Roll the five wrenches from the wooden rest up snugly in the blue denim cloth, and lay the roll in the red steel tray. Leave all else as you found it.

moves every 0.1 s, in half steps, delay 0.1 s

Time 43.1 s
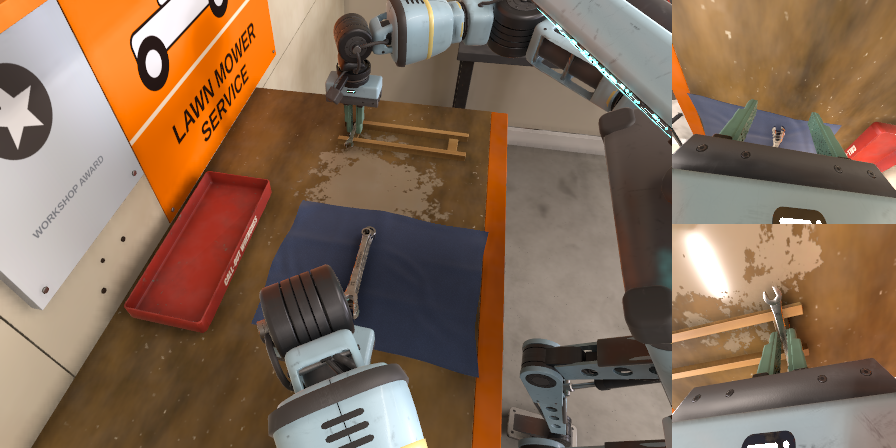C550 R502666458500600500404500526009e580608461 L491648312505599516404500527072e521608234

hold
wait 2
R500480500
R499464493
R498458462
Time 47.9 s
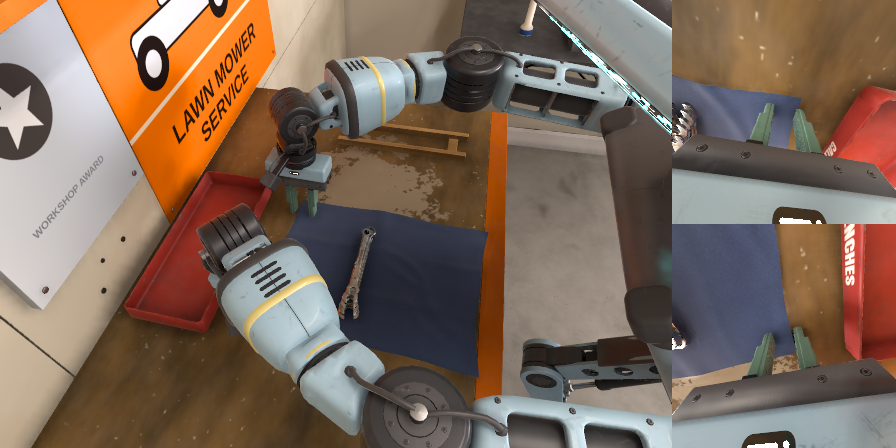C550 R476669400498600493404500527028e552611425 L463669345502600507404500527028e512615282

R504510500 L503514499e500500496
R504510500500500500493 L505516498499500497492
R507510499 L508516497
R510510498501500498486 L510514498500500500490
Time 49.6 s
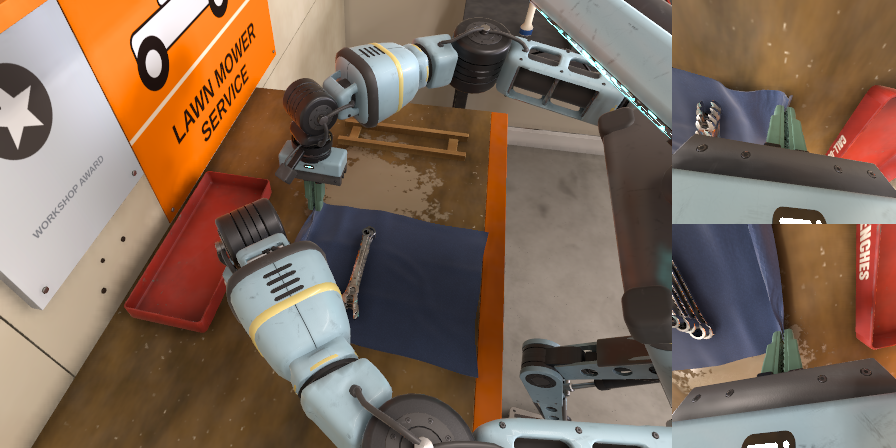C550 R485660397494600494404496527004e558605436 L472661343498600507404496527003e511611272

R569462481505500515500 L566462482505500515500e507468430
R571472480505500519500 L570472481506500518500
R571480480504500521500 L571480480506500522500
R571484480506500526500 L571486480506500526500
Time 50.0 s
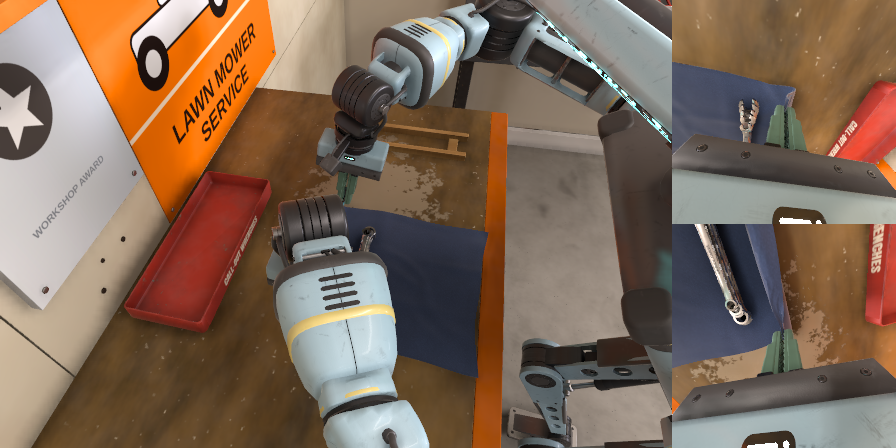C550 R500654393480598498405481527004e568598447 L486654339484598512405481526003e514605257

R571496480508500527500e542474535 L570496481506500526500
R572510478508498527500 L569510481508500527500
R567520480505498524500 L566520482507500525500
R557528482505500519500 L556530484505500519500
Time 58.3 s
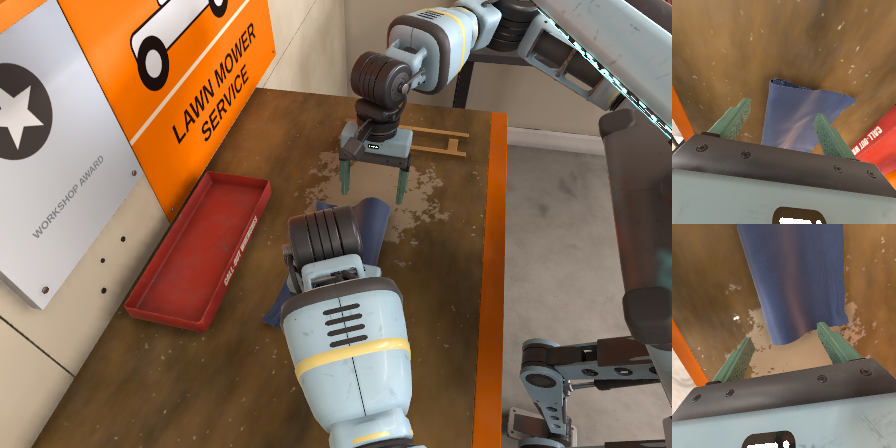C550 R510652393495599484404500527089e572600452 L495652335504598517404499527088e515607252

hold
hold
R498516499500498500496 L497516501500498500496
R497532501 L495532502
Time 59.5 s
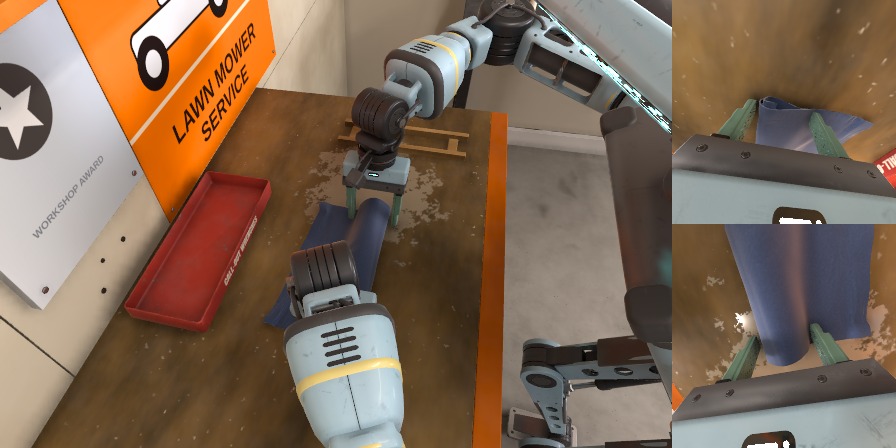C550 R509668393496599484403500526070e570607453 L494668336504598517403500526070e514615252

R500498500
R500498500500500500490 L500498500500500500490
R500496500500500500490 L500498500500500500490
R500496500500500500490 L501496498500500500490
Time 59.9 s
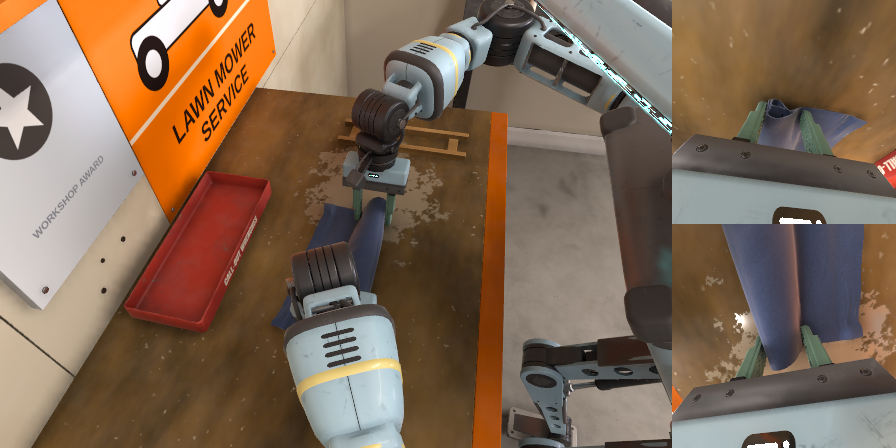C550 R509668393495599484403500526043e571607453 L494668336504598517403500526043e514615252

R500496500500500500490 L501496498500500500490
R500496500500500500490 L500496500500500500490
R499496502500500500490 L499498502500500500490
R499498502500500500490 L499498502500500500490
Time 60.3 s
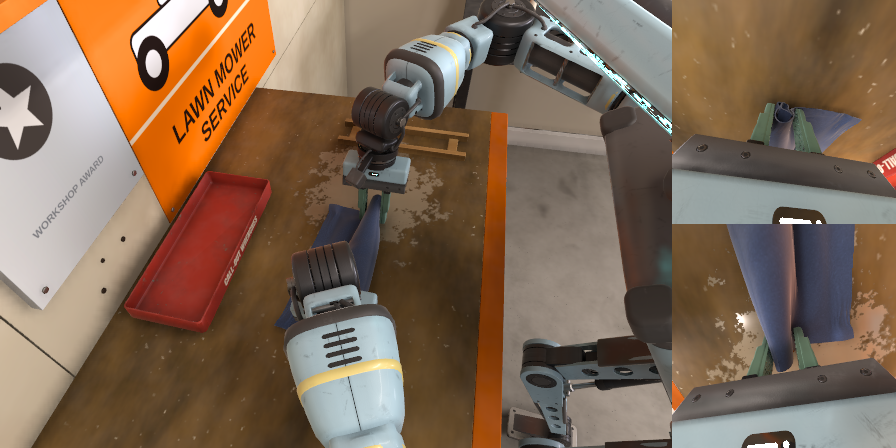C550 R509667393495599484403500526023e571607453 L494667335504598517403500526023e514614252

R500500500500500500490 L500498500500500500490
R500500500500500500491 L500498500500500500491
R500500500500500500493 L501500498500500500493
R500500500500500500495 L501500498500500500495
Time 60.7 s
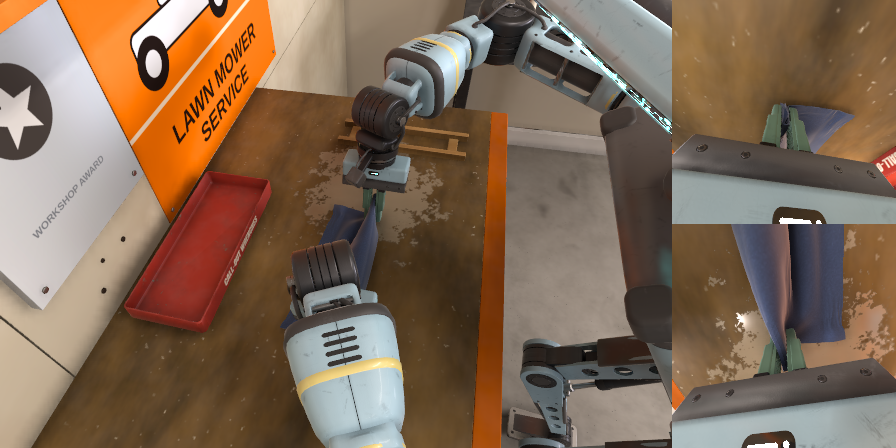C550 R509667393495599483403500526008e571607453 L494667336504598517403500526008e514614252

hold
L498500499
hold
R499490502 L498490499
R494472504501500503500 L496470500501500503500
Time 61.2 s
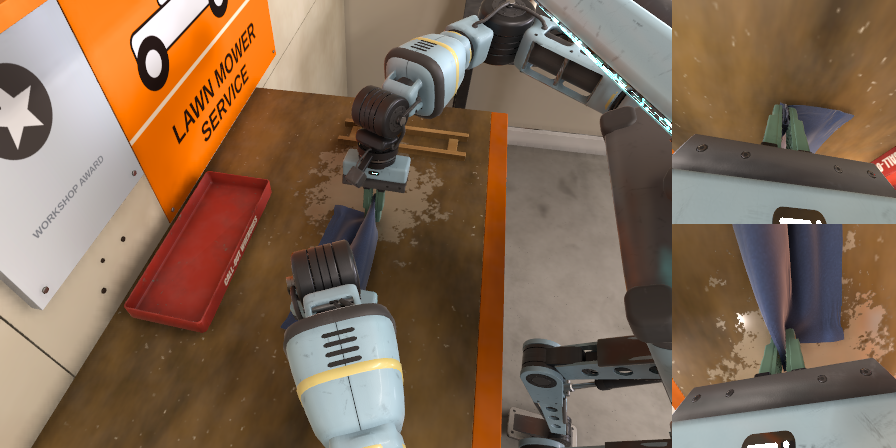C550 R509667393495598483403500526007e571607453 L494667336504598517403500526008e514614252

R478452506503500508500 L479450504501500509500
R457438510504500512500 L458438508503500514500
R433444516504500517500 L432446513505500515500
R414468519504500517500 L414468514504500517500e496484526
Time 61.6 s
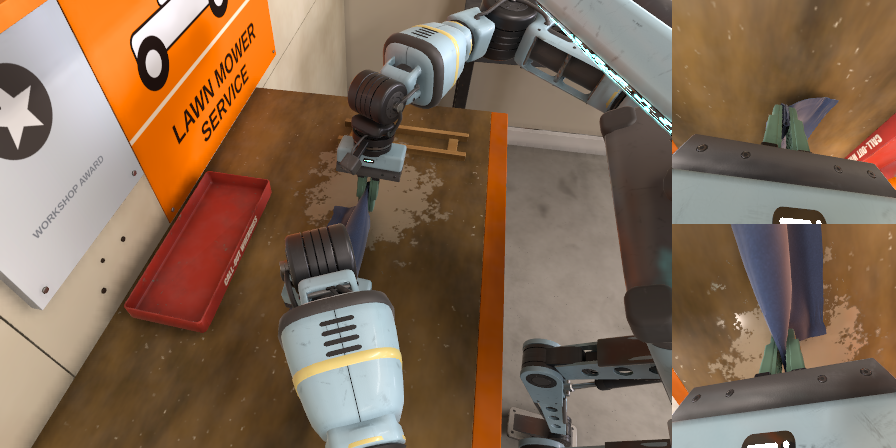C550 R503656394489598485404493526007e569602450 L487657337498598519404493526008e514610254

R403484520504500517500e470496464 L402482518504500517500e494486536
R401488520506500518500e469494459 L399488519504500517500
R400486522505500519500 L399486519505498519500
R400490522506500518500 L400488517505498519500
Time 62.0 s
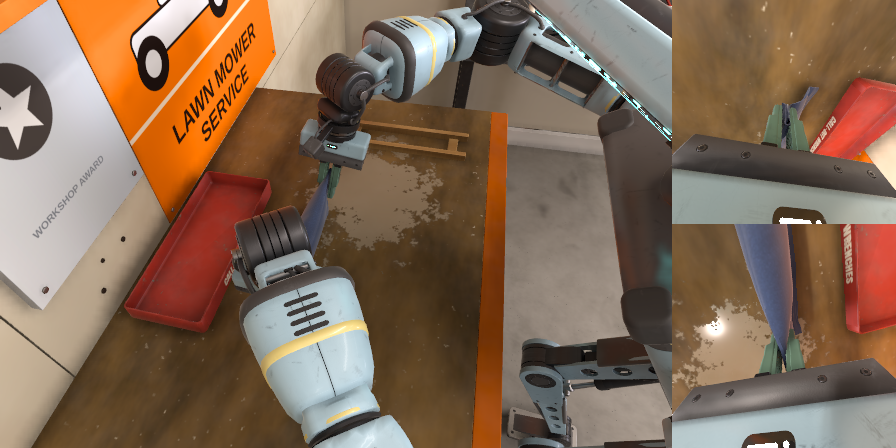C550 R482653398478597488405481525007e562602441 L467653341487597522405482526008e512608263

R399492523505500519500 L399492519505500519500
R399494523506502522500 L399496519506500522500
R399500525508502527500 L398500521506498528500
R401508526510500532500 L398506523508498534500
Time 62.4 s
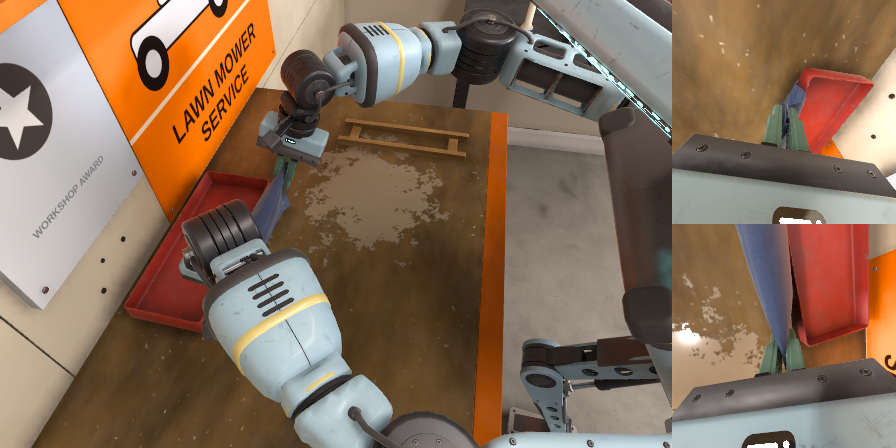C550 R461652403465593491409468524007e554606429 L446652345474593526409468524008e512610275

R416524526507500529500 L414522521507500531500e500518541
R438544520505500519500 L437542515504500521500e501524533
R460548514504500512500 L459546509504498512500e503526523
R476538510 L475540503
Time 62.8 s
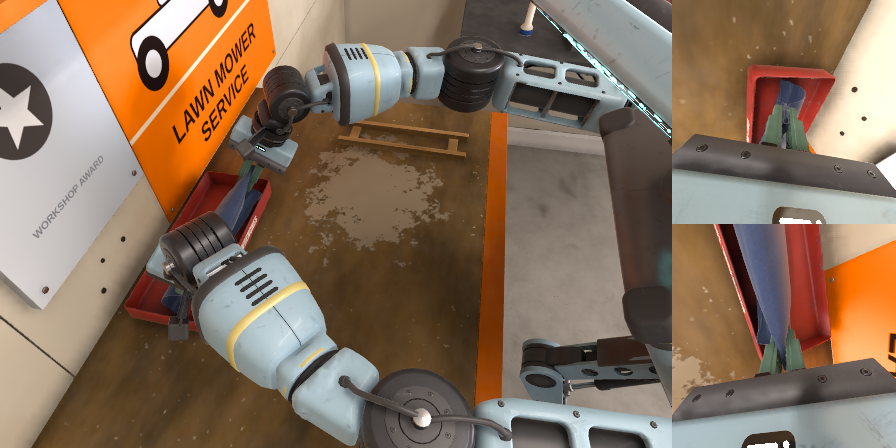C550 R447657406450587495415453522008e550611422 L431657349459587529415452523008e512613282

R484526508 L481526503
R484524507 L484524502499500502500
R489516506 L488514502
R497508503502502501500 L494506500
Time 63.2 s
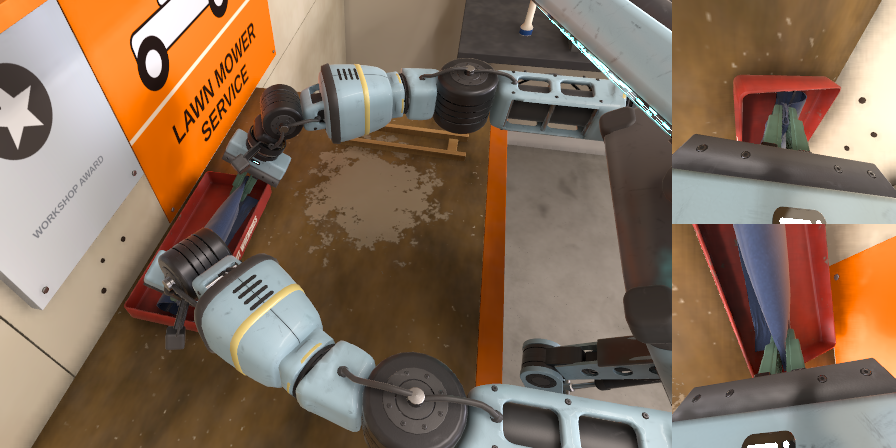C550 R442664408448585495416450522008e548617413 L427665351457585530416450522008e513618288

hold
R499500502
hold
hold
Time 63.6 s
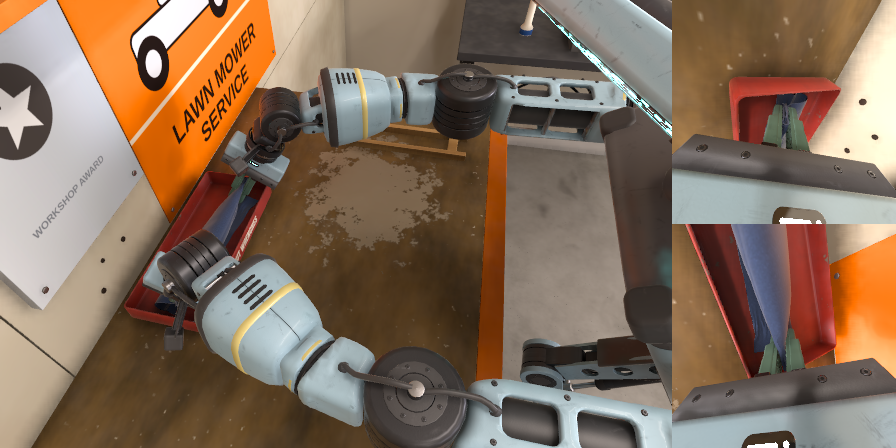C550 R442665408448585496416450522008e548617413 L427665351457585530416450522008e513618289

hold
R501500503500500500519 L499500497500500500519
hold
R500498500 L500498500
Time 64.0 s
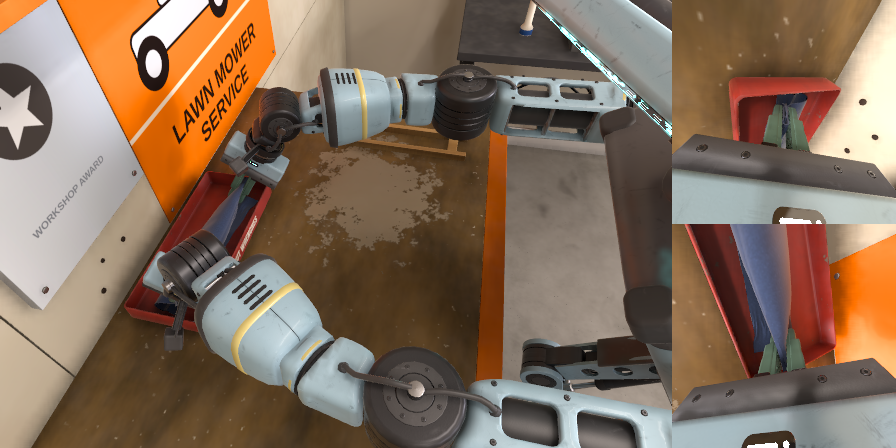C550 R442665408448585496416450522021e548617413 L426665350457585530416450522018e513618288

R499500497 L501498503
R499498497 L501496503
R501496498 L500496500
R502492501 L503494499
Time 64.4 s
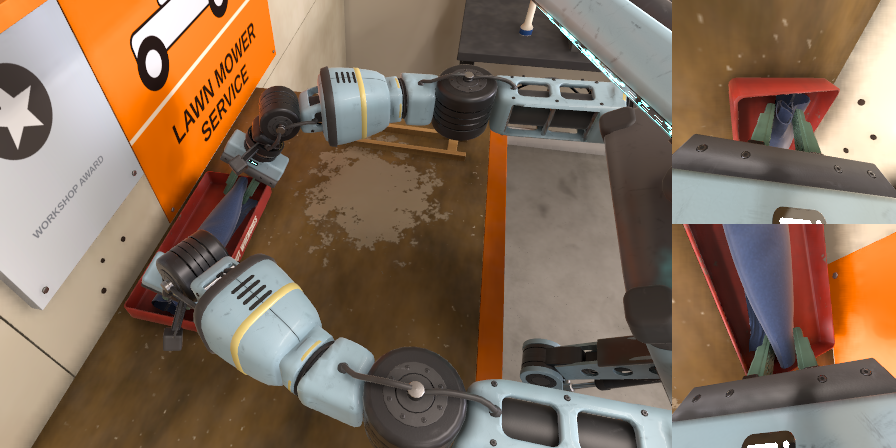C550 R442664408448585496416450522027e548617413 L426664351457585530416450522027e513618288

R508484501 L509484495
R517472501 L515472491
R528458501 L521458485
R535450499498500499534 L529450482498500499534
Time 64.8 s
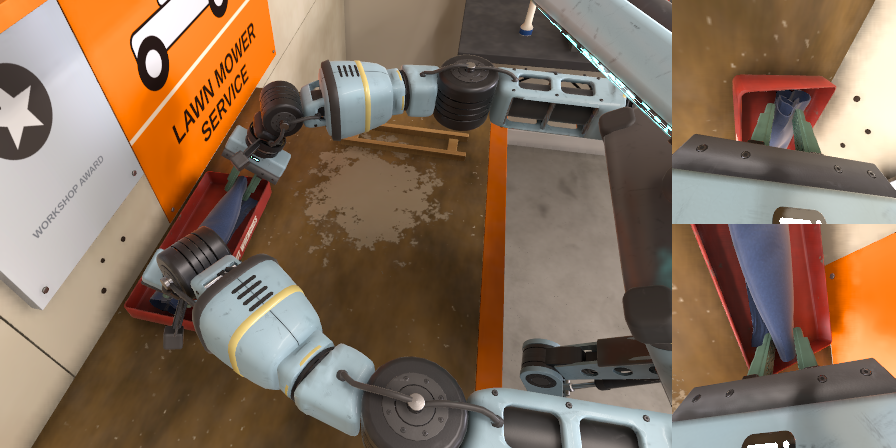C550 R444660408448585496416450522027e550612422 L429660349457585530416450522027e512615282

R544446499499500493500 L539448479499500493500
R551446497497500486500 L546448478497500486500
R560448492495500476500 L556450475495500476500
R567450489491500470500 L563448474491500468500e505460489
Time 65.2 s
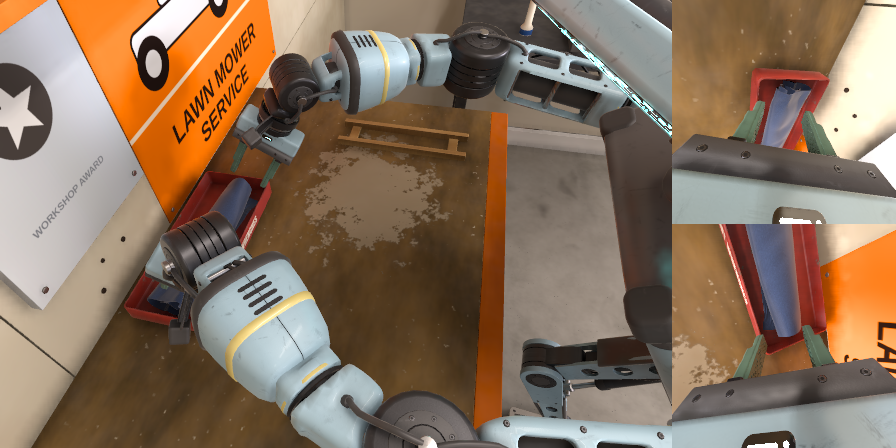C550 R452650408452588495414454523059e554606429 L436650345461587528414454522060e512610275

R567452489491498468500 L565452475491502468500e505460498
R562456491491498470500 L559456477493502471500e506468496
R549468492493500475500 L547468480493500475500
R533476494496500483500 L529476486496500483500
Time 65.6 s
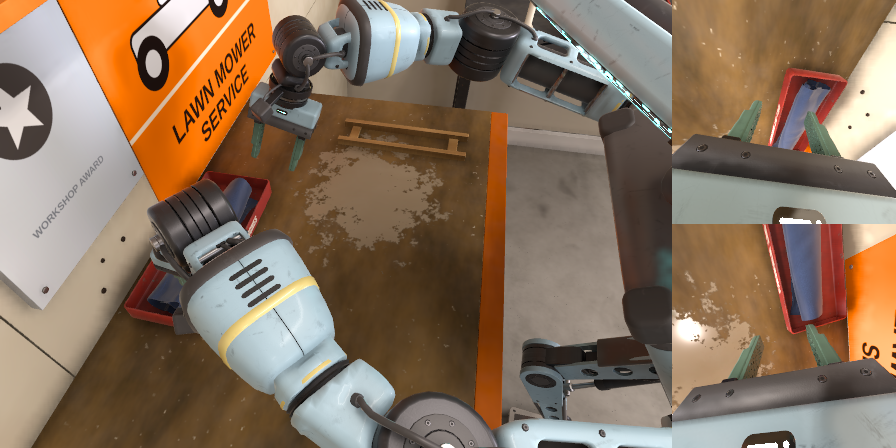C550 R468639406474596489406477525061e556599430 L450639339482596523406477525061e513602272

R517490496 L515490495
L504498500499500497500
hold
L500500500
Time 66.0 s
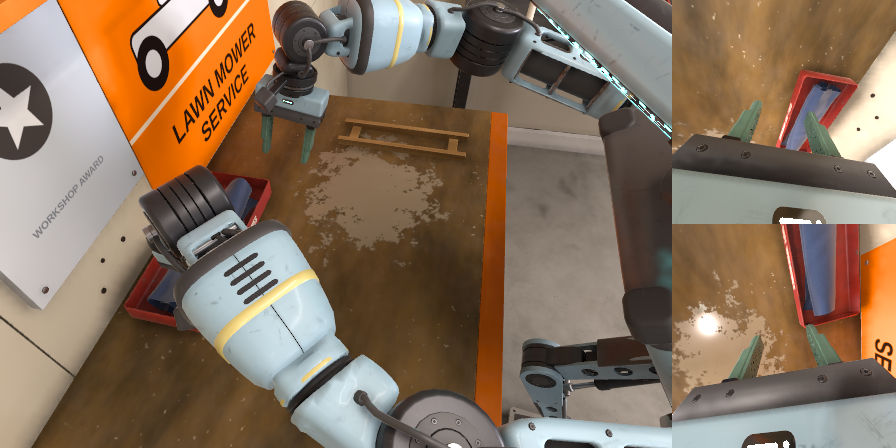C550 R471636405479597488405482525061e556598430 L453637338488597521405482525061e513601273

hold
hold
hold
hold
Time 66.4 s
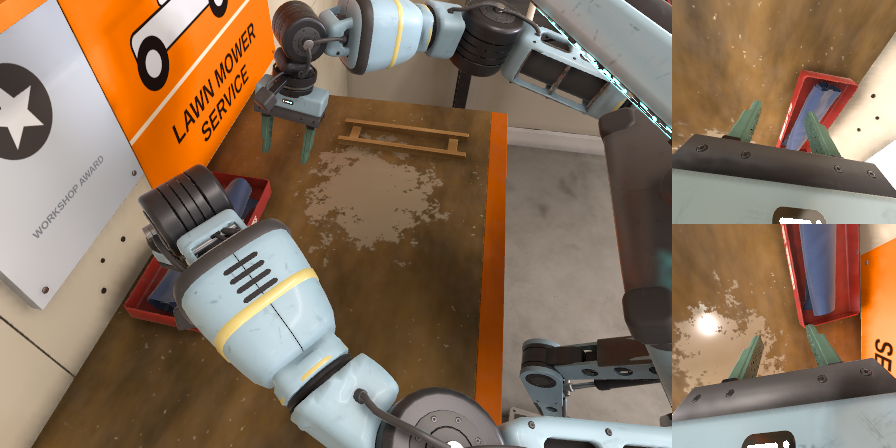C550 R471636405479597488405482525061e556598430 L453637338488597521405483525061e513601273

hold
hold
hold
hold
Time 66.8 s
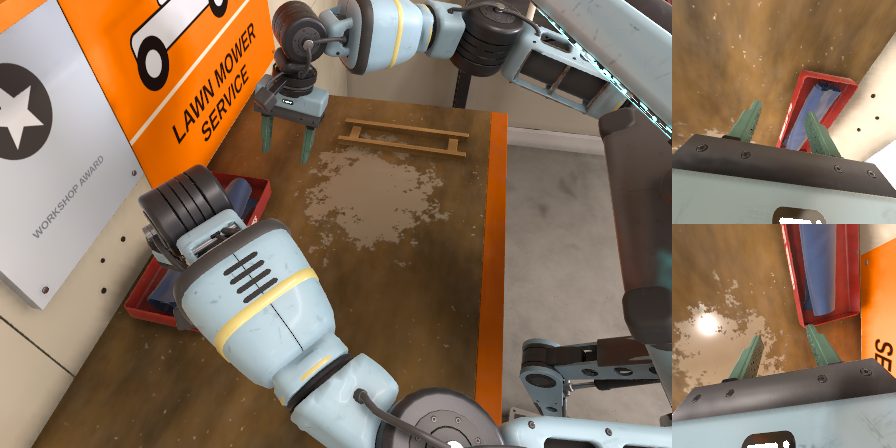C550 R471636405479597488405482525061e556598430 L453637338488597521405483525061e513601273

done
